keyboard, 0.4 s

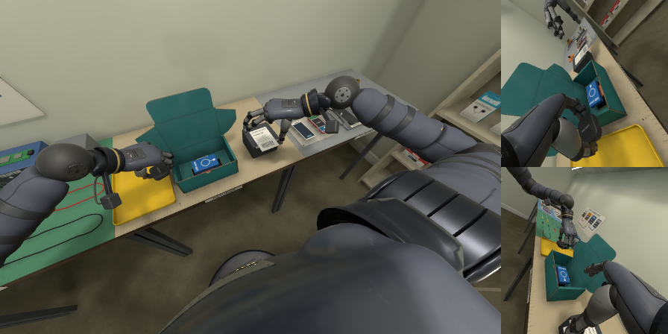R 41 368 368, -38 93 5, -92 -38 12, 96, tips 15 -12 123, 23 106 124, 6 106 125, -10 40 66, -21 39 60. L -287 443 287, -16 95 25, -78 4 -63, 47, tips 15 -13 125, 23 -75 126, 6 -75 125, -10 -43 56, -22 -42 50. Base. Camera 567, 0 83 56, 100 0 0

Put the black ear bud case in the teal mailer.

L> d80 f1 w56 x14
